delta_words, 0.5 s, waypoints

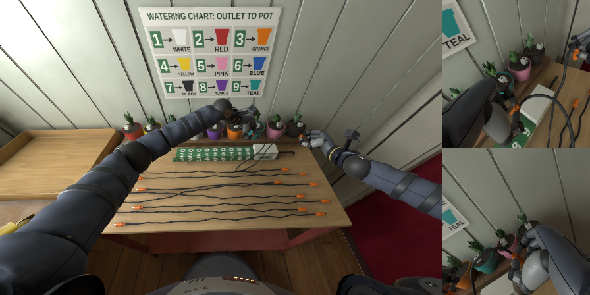R 327 431 446, -72 42 55, 60 -2 80, 2, tips 17 34 106, 18 57 108, 6 45 62, -10 43 56, -22 42 51. L 140 459 477, 37 90 -22, -51 -1 -86, 2, tips 17 -34 106, 19 -57 108, 6 -45 63, -10 -43 56, -22 -42 51. Base. Head 0 48. Camera 592, 0 74 67, 100 0 0

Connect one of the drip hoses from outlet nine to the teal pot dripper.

R left 3 up 2 away 2 tipaway 3 cw 1 tipleft 4 close 2t500504498i501494496m500500500r500499500l501499501 L left 1 down 47 away 5 tipnear 10 tipright 17 close 2t501498499i501506497m500500500r500501500l501501501 B500500500
